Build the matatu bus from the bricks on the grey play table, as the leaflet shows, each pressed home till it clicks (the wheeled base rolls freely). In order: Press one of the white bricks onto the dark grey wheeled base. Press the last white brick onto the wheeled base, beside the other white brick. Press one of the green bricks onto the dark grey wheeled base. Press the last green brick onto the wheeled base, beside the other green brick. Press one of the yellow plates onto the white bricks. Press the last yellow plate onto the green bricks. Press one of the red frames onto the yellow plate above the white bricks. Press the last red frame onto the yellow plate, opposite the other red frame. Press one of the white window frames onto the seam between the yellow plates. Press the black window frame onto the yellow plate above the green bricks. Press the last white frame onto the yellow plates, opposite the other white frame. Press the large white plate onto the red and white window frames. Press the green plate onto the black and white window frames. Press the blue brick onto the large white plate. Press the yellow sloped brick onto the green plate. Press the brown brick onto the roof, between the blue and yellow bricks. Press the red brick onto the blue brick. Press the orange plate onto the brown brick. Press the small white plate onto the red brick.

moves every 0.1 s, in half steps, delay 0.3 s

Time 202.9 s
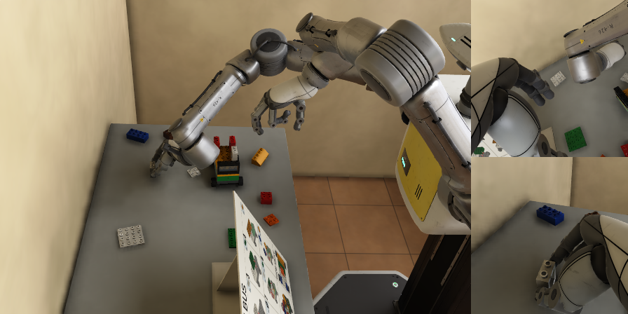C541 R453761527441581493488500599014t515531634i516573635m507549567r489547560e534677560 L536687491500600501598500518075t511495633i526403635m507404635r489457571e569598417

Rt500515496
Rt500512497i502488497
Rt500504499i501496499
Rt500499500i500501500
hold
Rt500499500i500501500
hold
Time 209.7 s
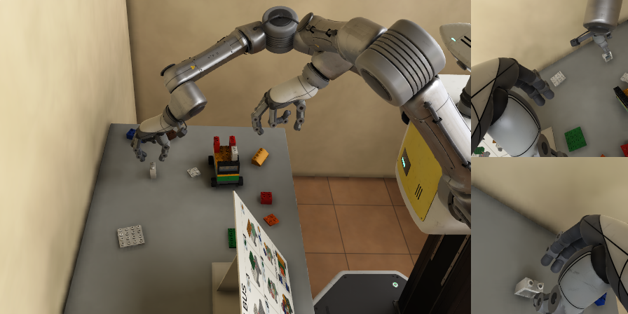C541 R453749528500600501400500509037t514524634i526578635m507577635r489544571e542668577 L536687491500600501598500518075t511495633i526403635m507404635r489457571e569598417

R503506497500488500500
R503504499
R503500499
hold
hold
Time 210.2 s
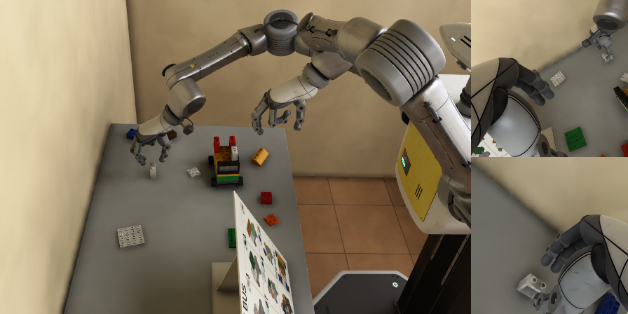C541 R453752528500600501401500488037t514524634i526578635m507577635r489544571e544672581 L536687491500600501598500518075t511495633i526403635m507404635r489457571e569598417

hold
hold
hold
R503498497
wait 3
R501510496498500499500t500503500i500497500m500497500
R502522494t501504500i500495500m500495500
R501522496i500495500
R503516499t501504500i500495500m500495500
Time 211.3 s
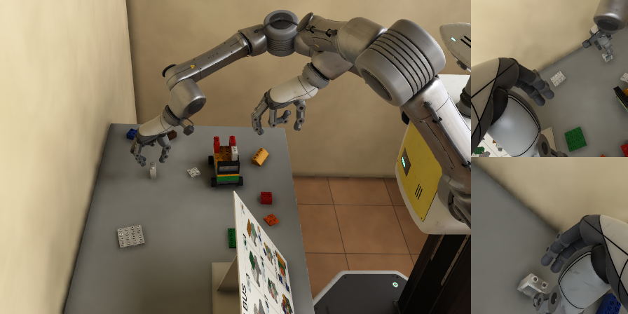C541 R453752528500600500401500488037t514524634i526578635m507577635r489544571e544673581 L536687491500600501598500518075t511495633i526403635m507404635r489457571e569598417

R503508499i500495500m500495500
R503502499t500503500i500495500m500495500
R503498499500498500500t500503500i500495500m500495500
Rt500503500i500495500m500495500
Rt501503500i500495500m500495500
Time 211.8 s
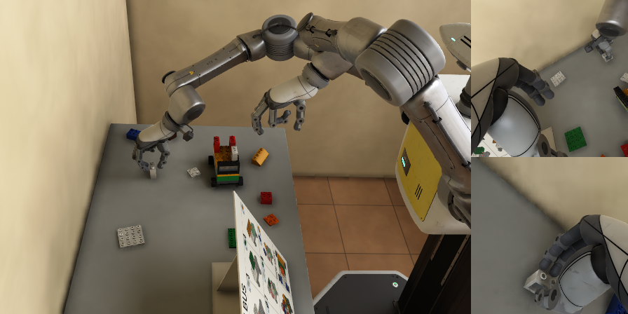C541 R453757527500600500401500488024t515530634i526570635m507569635r489544571e543676580 L536687491500600501598500518075t511495633i526403635m507404635r489457571e569598417

Rt501504500i500495500m500495500
Ri500495500m500495500
Rt500499500i500498500m500499500
Rt501509498i499496498m500496498r500500499
Rt502519494i498493496m499493495r500500497
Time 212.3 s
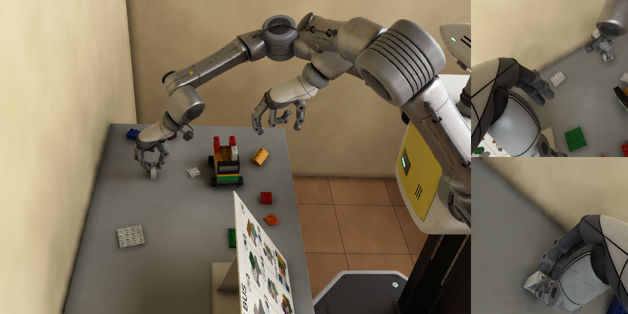C541 R453757528500600499401500487014t516533634i526563636m507563636r489544571e543676580 L536687491500600501598500518075t511495633i526403635m507404635r489457571e569598417

Rt503525491i498490495m499490494
Rt502523492m499490495r500500497
Rt502522492i498488496m500489495r500500497
R503488499t502522492r500500497
R504476499t502522492r500500497
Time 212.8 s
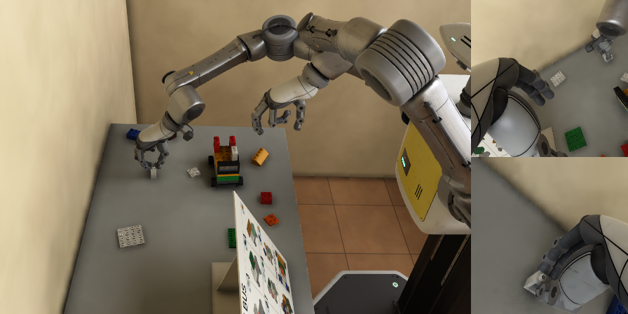C541 R453757528500600499401500487010t516535634i526562635m506562635r489544569e543676580 L536687491500600501598500518075t511495633i526403635m507404635r489457571e569598417

R513458500t502522492r500501497
R523446499t502522492r500501497
R544440501t502522492r500501497
R560438502501500498500t502522492r500501497
R572440506t502522492
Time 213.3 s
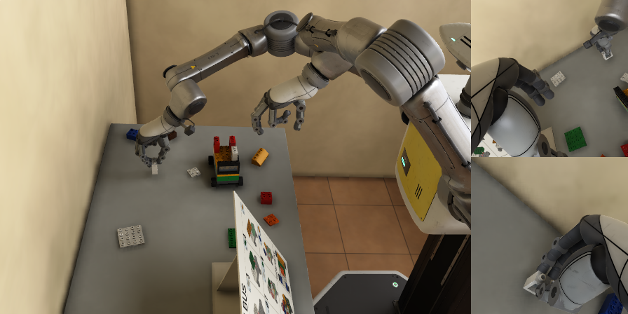C541 R454751528500600499401500487010t516535634i526561635m508562635r489544564e544673581 L536687491500600501598500518075t511495633i526403635m507404635r489457571e569598417

R578442505t502522492r500501499
R580446504501500496500t502522492r500501499e537456535
R582450505t502522492e540458533
R587462504t502522492e542468534
R589476505499500496500t502522492e542478534
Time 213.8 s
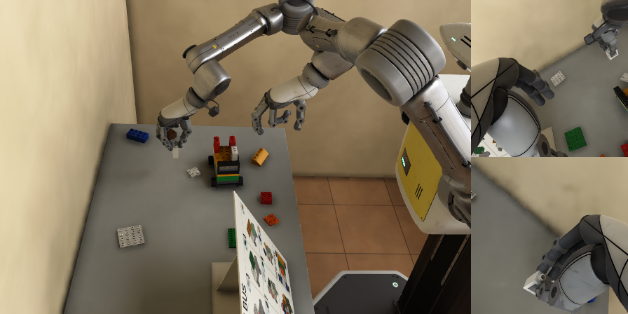C541 R471736529500600500401500488010t516535634i526561635m508562635r489546560e553661592 L536687491500600501598499518075t511495633i526403635m507404635r489457571e569598417

R586490506t502522492
R578500505501500496500t502522492
R556506501t502522492
R534506498t502522492
R515504498t502522492i497489496
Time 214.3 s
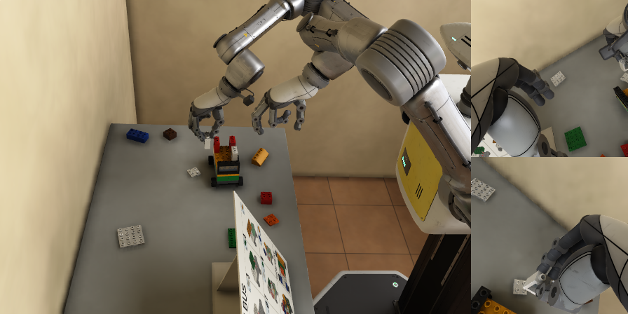C541 R494729531502600500401502488010t516535634i526561635m508562635r489546560e566652602 L536687491500600501598500518075t511495633i526403635m507404635r489457571e569598417

Rt502522492
R503500499501500498500t502522492
Rt502522492
Rt502522492
R503504497t502522492
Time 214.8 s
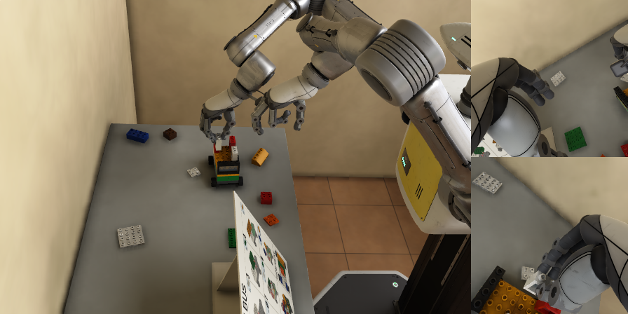C541 R500730532503600500401503488010t516535634i525562635m508562635r489546560e569652605 L536687491500600501598500518075t511495633i526403635m507404635r489457571e569598417

R503512497t502522492
R504522499t502522492
R504530499497500501500t502522492
R504532499t502522492
R503532499499502502500t502522492
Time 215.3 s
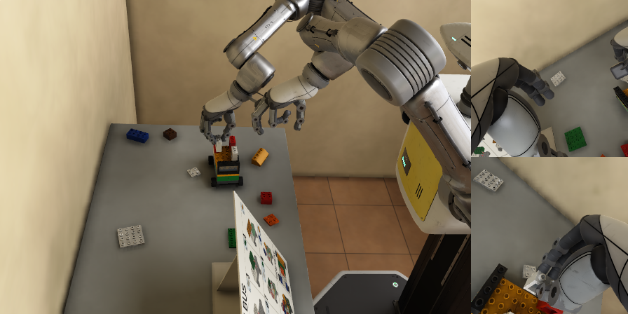C541 R500732531503600500401503488010t516535634i525562635m508562635r489546560e568653604 L536687491500600501598500518075t511495633i526403635m507404635r489457571e569598417

R503524497t502522492
R503516497t502522492
R503506499t502522492
R503500499t502522492
Rt502522492
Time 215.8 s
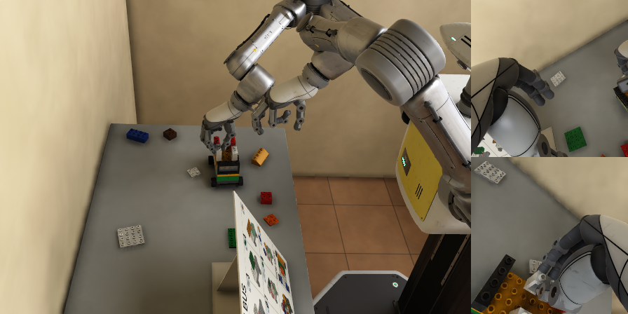C541 R501741531503600499401502489010t516535634i525562635m508562635r489546560e567657604 L536687491500600501598500518075t511495633i526403635m507404635r489457571e569598417

Rt502522492
Rt502522492
R501498498497498501500t502522492
R501498498497496503500t502522492
R502500501t502522492
R503502499t502522492
R503502499t502522492
